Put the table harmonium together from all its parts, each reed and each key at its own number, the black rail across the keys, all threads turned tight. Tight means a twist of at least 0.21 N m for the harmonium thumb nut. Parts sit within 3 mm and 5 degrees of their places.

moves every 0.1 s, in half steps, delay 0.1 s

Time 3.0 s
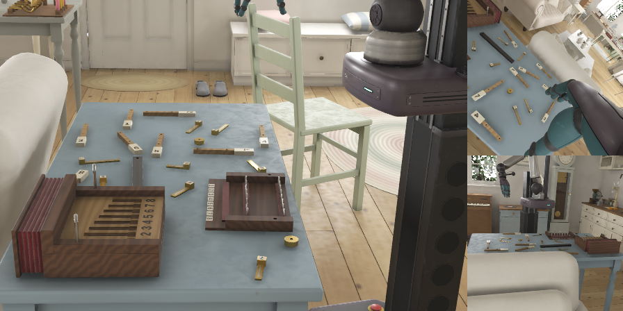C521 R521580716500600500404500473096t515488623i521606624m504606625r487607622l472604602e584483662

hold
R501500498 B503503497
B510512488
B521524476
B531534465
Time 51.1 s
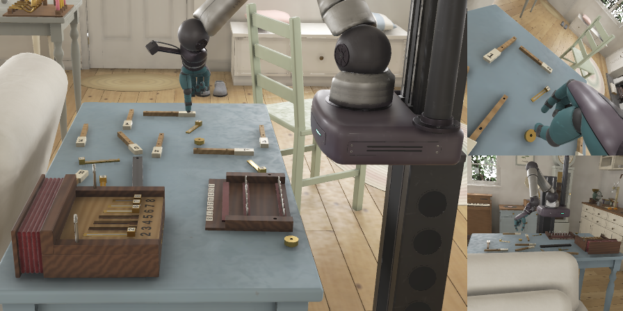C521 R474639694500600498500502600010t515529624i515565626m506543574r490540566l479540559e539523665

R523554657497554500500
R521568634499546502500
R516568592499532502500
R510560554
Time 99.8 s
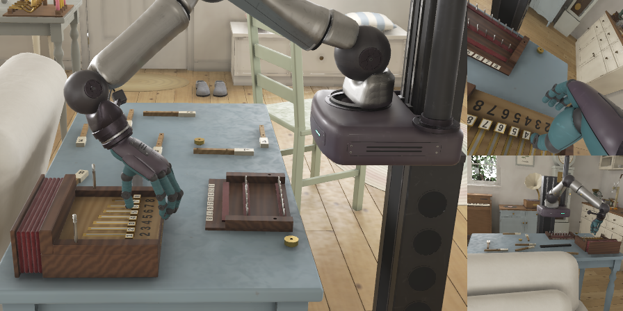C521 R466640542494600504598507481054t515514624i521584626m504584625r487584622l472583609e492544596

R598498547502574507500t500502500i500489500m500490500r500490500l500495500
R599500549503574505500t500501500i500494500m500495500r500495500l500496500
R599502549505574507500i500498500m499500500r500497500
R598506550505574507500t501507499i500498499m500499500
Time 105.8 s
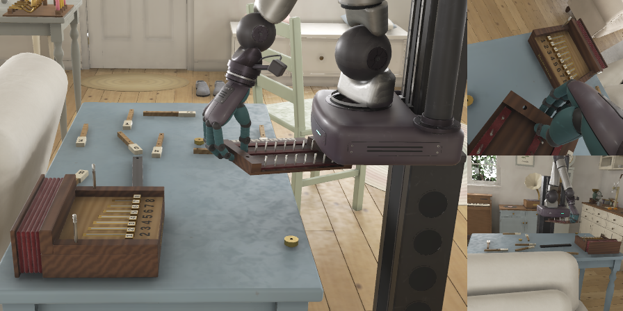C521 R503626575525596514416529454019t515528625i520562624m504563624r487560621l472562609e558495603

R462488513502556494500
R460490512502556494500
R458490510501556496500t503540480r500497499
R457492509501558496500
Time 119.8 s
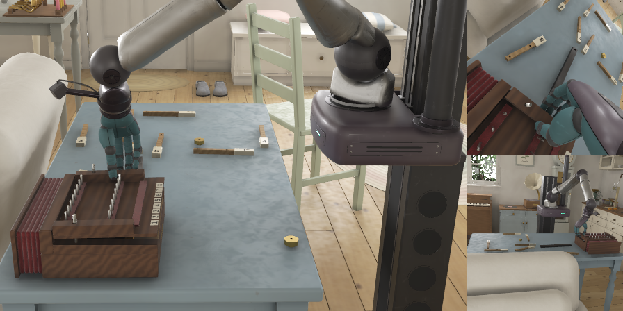C521 R443639575507595471490530595017t516531624i520564625m505564625r487562621l472562609e517530560

R503512502498502506500
R503510502
R503506502499502504500
hold
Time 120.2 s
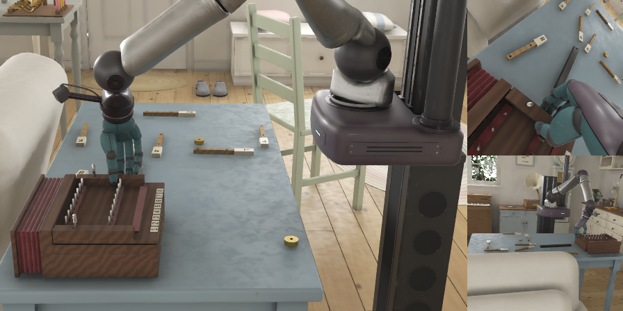C521 R443642575505595471490530595017t516531624i520564625m505564625r487561621l472562609e517531559

R502500501
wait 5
R502500501
hold
hold
R502500501500500500500t502521492i500489497m500493497r501498499
Rt500502500i500499500m500499500r500499500
Rt500498500i500502500m500502500r500502500l500502500
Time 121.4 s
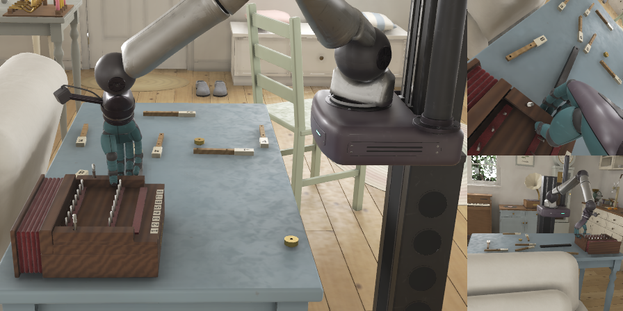C521 R443642575504596471490529595018t516531624i521564625m505564625r487561621l472562609e518531559

Rt500497500i500504500m500504500r500504500l500505500
Rt500494499i500506500m500506500r500506500l500509500
Rt500494500i500507500r500507500l500508500
Rt500497500i500502500m500502500
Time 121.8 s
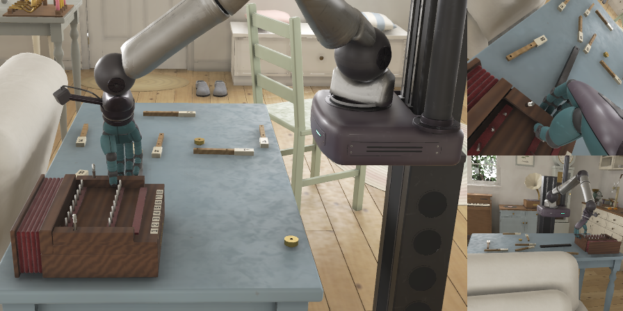C521 R443642575504596471490529595024t516528624i521567625m505566625r487564621l472565609e518531559

Ri500499501
Rt500501501
R502496501l501500500
R502488501
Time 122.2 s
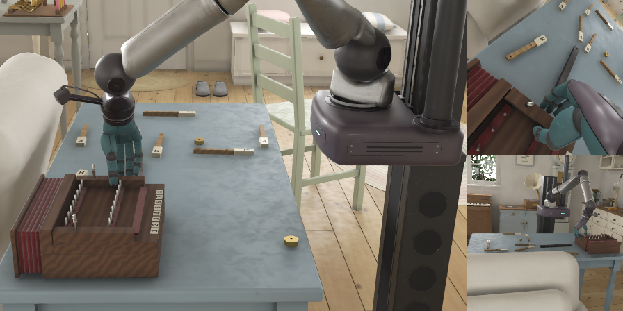C521 R443642575504596471490529595031t515524624i521570626m505570625r487570621l472572609e518531559

R502476501
R498456506500494500500
R490430513503484500500
R476418524508466503500
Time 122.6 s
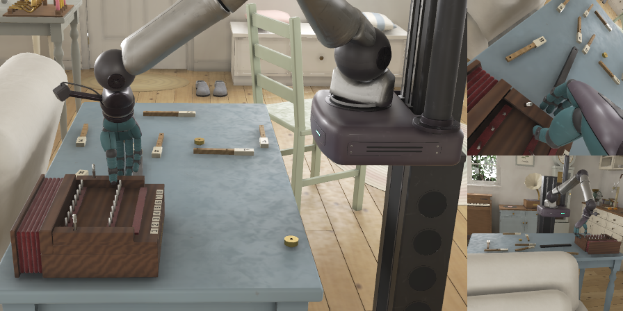C521 R443640575504596471490529595030t516524625i521569626m505570625r487570621l473572609e518530559

R456428539513442506500
R440452552519422508500
R429476561521408509500
R425494565520402513500t499505500i500495500m499495500r500496500l500495500
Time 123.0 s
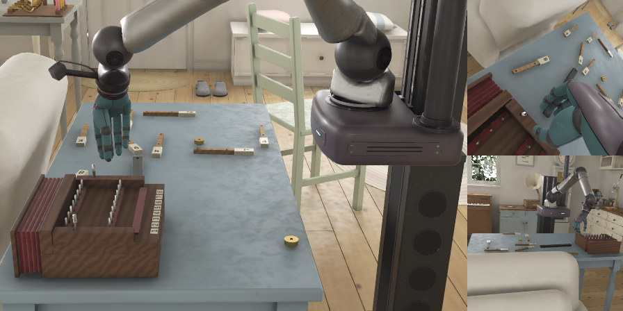C521 R438629580508597478466523591030t516524625i521569626m505570625r487570621l473572609e521525563

R426504567519400518500
R428516568517400521500t500502500i500498500m499500500r500495500
R430528569515400522500t501507499i500496499m500499500
R430546569513402523500t500501500i500499500m500499500
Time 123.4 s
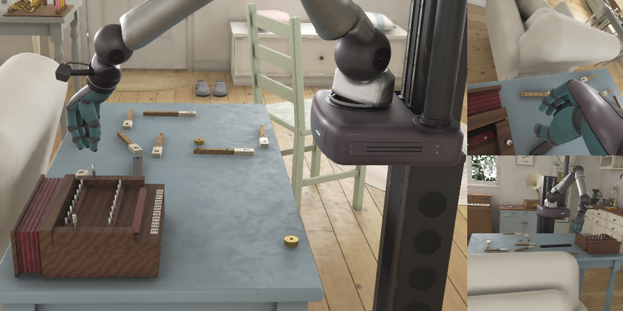C521 R426629590509599493424511564022t515528625i521565626m504566625r487566621l473567609e516523571

R431570568508404525500
R440590562504414524500
R453606549499432520500
R468604533499454514500
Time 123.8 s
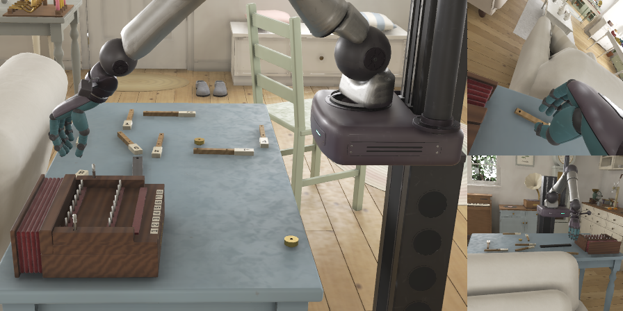C521 R415639600500600502402500519020t515530625i521564626m504565625r487565621l473567609e506524592

R483586518
R492562507498488506500
hold
R502516501
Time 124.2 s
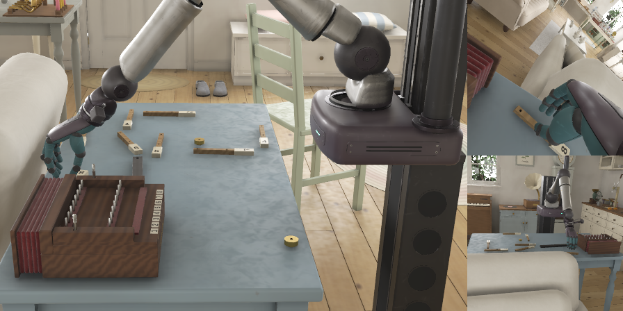C521 R411651604494600501400494500020t515530625i521564626m504565625r487565621l473567609e497533607

hold
hold
hold
hold
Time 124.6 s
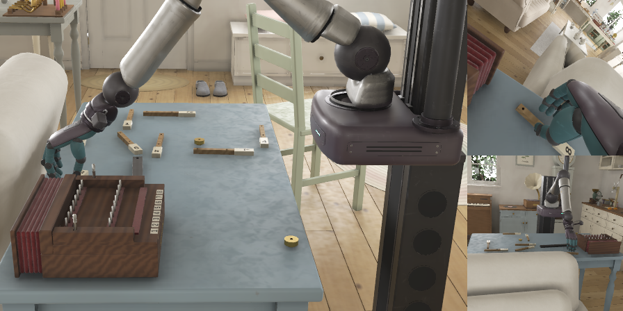C521 R411655605493600500400493499020t515530625i521564626m504565625r487565621l473567609e496535607

R502508501
R502516501
R502524501
R502528501t500504500i500496500m500496500r500496500l500496500
R502526501t500506499i500496499m500499500
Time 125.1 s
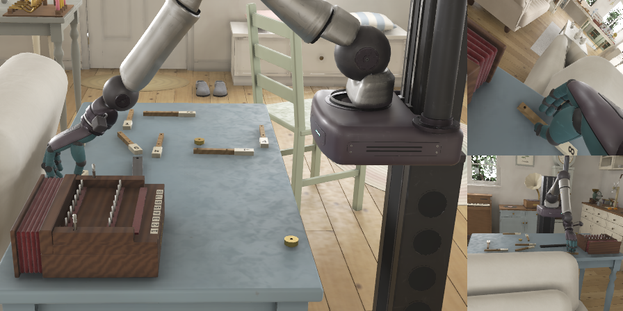C521 R411657605493600500400493499020t515530625i521564626m504565625r487564621l473567609e495536607

R503520502500502500500t500503500i500497500m500496500r500497500
R502512501t500505498i500496499m501498499
Rt501510497i500494498m501497499r500495500l500495500
Rt502517494i500490497m500496498
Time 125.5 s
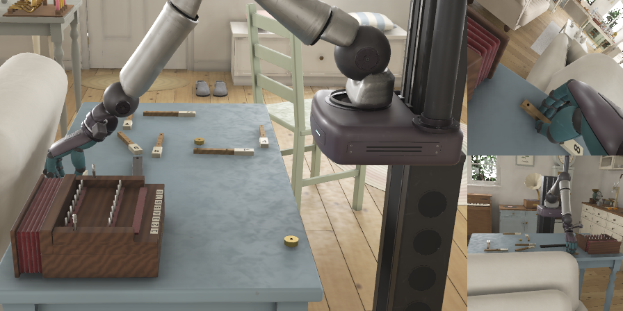C521 R411660605493600500400493499011t515535624i521560625m504561625r487561621l473563609e493539606

R502498501m500497499
R502486501t501513496r500498500l500498500
R503466500i499490496r500497499
R505430497500502500500i499489496m500497499
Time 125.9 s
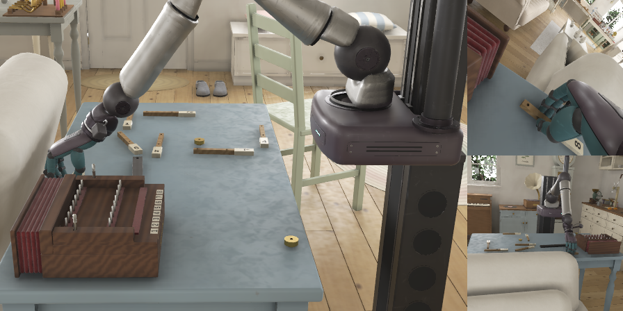C521 R411660605493600500400493500007t515537623i521560626m504559624r487557622l472558609e493539606

R509394492500510500500t501514495l500499500
R520366475500526500500
R532358459500544500500
R543374440500558500500
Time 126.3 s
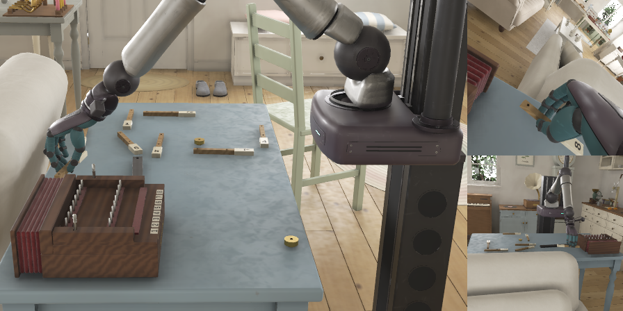C521 R412645603493600501400493506007t515537624i521559625m504559624r487556622l472557609e499530603

R548396431500568500500e600472301
R550418425500574500500e598500310
R556434417502586501500e597528317
R565450409502598501500
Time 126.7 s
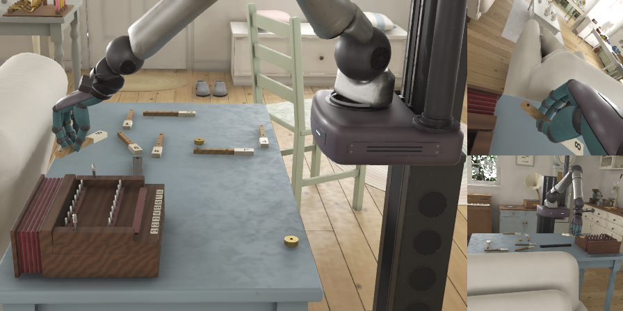C521 R419630593495600502408494539007t515537624i521559625m504559624r487556622l472557609e514523575

R571464398502606501500
R572476394503608502500
R572492396503604502500
R566510407502594501500
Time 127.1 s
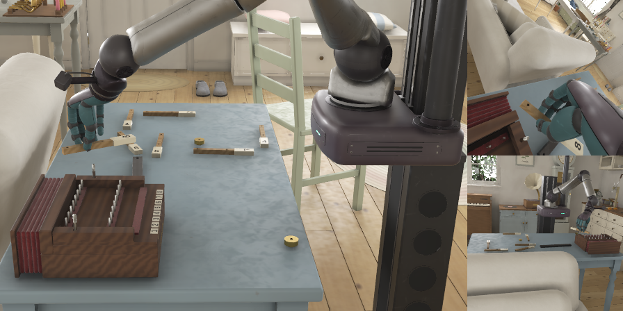C521 R429625578496600505441494581007t515537624i521559625m504559624r487556622l472557609e526531551

R552530429502572501500
R533544455501548498500
R519552477501526498500
R510548490
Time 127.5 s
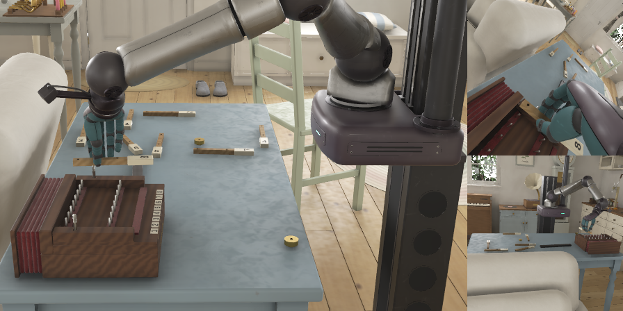C521 R437629567498600507474493596007t515537624i521559625m504559624r487556622l472557609e529541541

R504532498
R504518501
hold
hold
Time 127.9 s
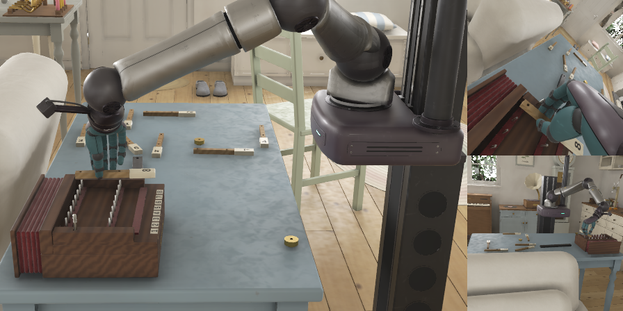C521 R437634567499600507478493597007t515537624i521559625m504559624r487556622l472557609e527546540

hold
R502498501
R502498501500502500500
R502498501500508500500
R503498502499512502500
R503498502497512500500
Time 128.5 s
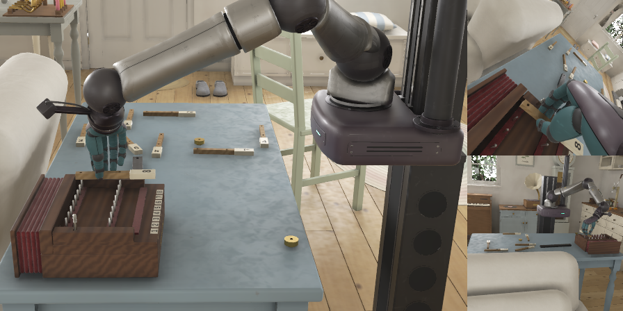C521 R437634566499600507479493597007t515537624i521559625m504559624r487556622l472557609e527546540

R503500502
R500502503t501513495i500490497r501497499
R500504503
R502508501
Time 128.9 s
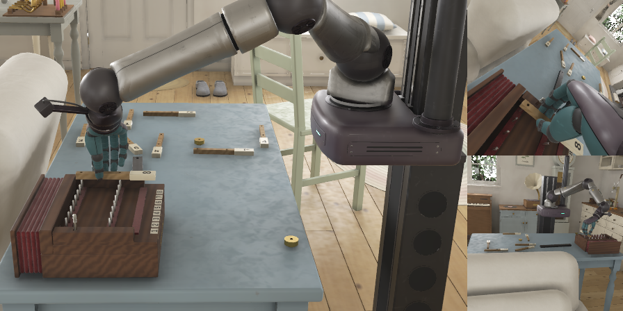C521 R437635566499600506484494598007t515537624i521560625m504559624r487556621l472557609e526547540

R503510502
R503512502
R503514502
R502516501
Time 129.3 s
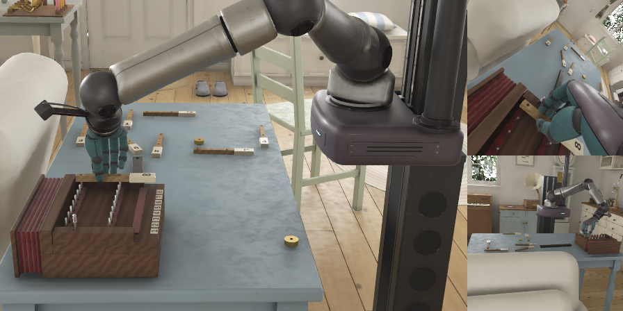C521 R437636567499600506484494598007t515537623i521559625m504559624r488556621l472557609e525548540

R502514501
R502512501
hold
hold
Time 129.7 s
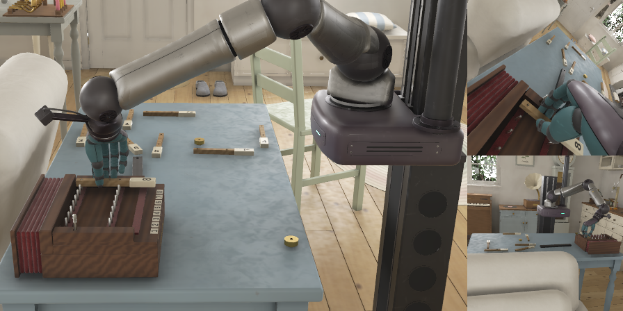C521 R437639567499600506484494598007t515537623i521559625m504559624r488556621l472557609e525549540

hold
hold
Rt500509498i499493498r500498499
R502496501t500502500i500498500m500499500r500499500
Rt500499500i500502500m500502500r500502500l500502500
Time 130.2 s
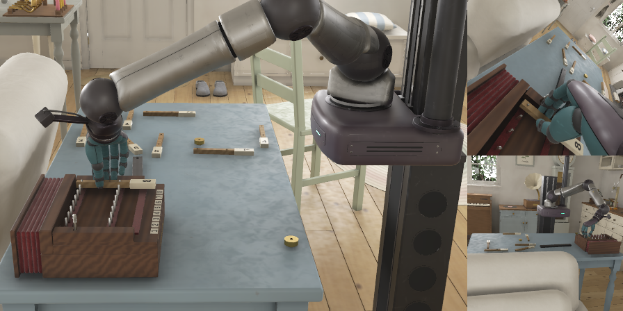C521 R437639567499600506484494598007t515537623i521559625m504559624r488556621l472557609e525549540

R502492501i501500500m500501500r500501500l500501500
R502480501t500498500i500502500m500502500r500502500l500503500
R502464504t500497500i500503500m500503500r500503500l500503500
R503450505500498500500m500502500l500503500
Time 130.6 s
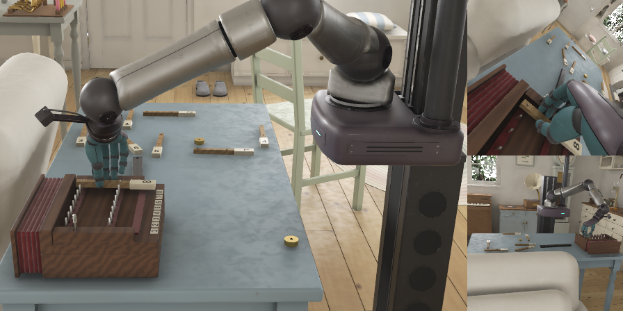C521 R437638566499600506484494598011t515534624i522561626m504560624r487558622l472558609e525549540

R508442512500492500500i500502499m500502500r500506500l500508500
R519450533502474501500t500498500
R532464559502452501500t500498500i500501500m500502501l500505500
R547480586502428501500
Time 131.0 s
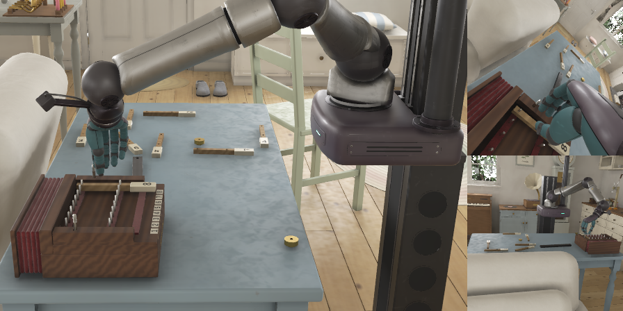C521 R438631568499600506480494598016t515532624i521564625m504563624r487563622l472566609e528543541

R559490606500412500500t500498500
R567494618500400500500
R572498621500396500500
R574500623500394500500
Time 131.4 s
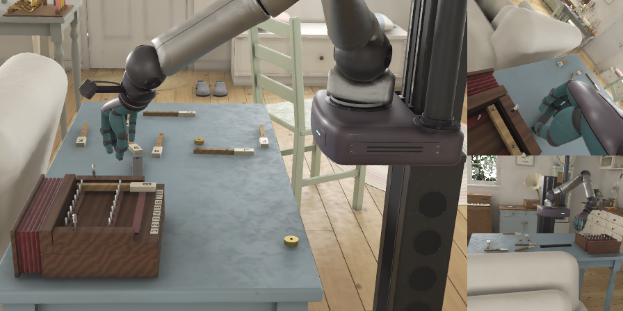C521 R445628582496600505443494582020t515530624i521565626m504564625r487564622l472567609e537528547

R575502621500394500500
R572502619502394501500e470408673
R569500616500396503500e463430672
R568500613500396503500e455456659
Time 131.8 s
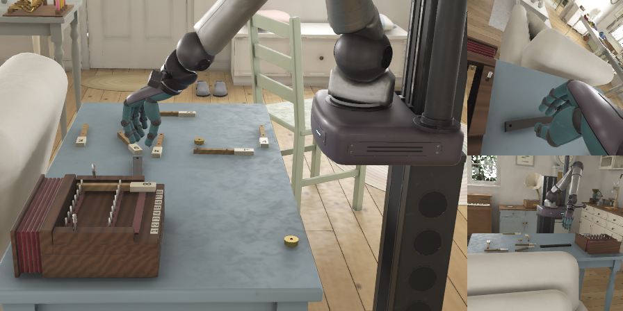C521 R455629601495600503408494540020t515529624i521565626m504564625r487564622l472567609e536512568

R571504613497394500500e445480643
R576506614497394500500e432504627
R577510618497392498500
R578514621497394498500
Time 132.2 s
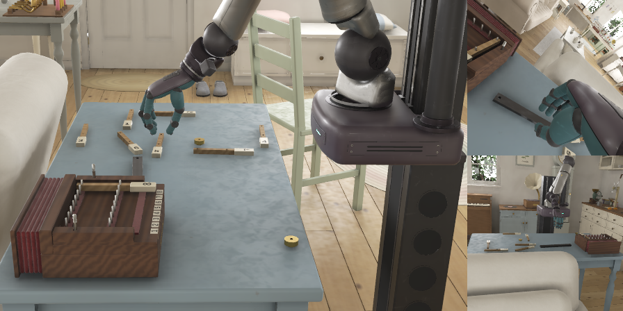C521 R465629618492600501401492486020t515529624i521565626m504564625r487564622l472567609e529507590

R575516624498394496500
R574520625498394496500
R574524628500394497500
R573530627498394499500
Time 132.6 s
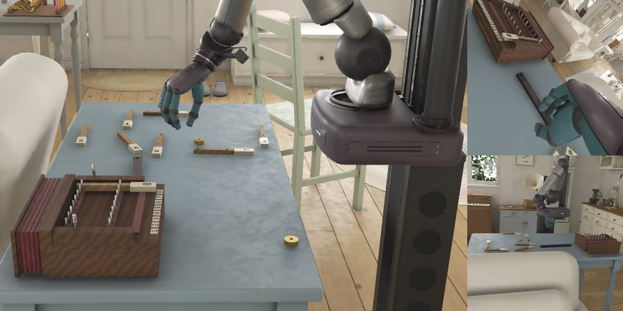C521 R474631633493600497420493441020t515529624i521565626m504564625r487564622l472567609e515513607

R573536627498394499500
R570548624498396499500
R566560619500398497500
R559578606500408497500
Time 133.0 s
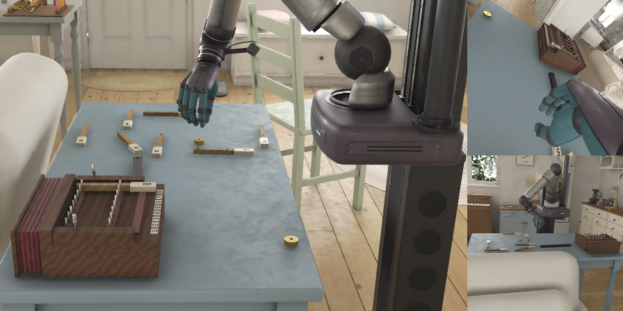C521 R486636654497600494469493405020t515529624i521565626m504564625r487564622l472567609e504526624

R550592588500424500500
R534588560500448500500
R521574535500470500500
R510546516
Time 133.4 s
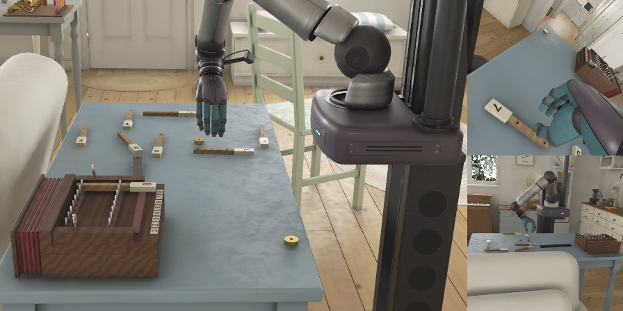C521 R494649669501600493512493401020t515529624i521565626m504564625r487564622l472567609e498541636

R505524504
hold
R501502498
hold
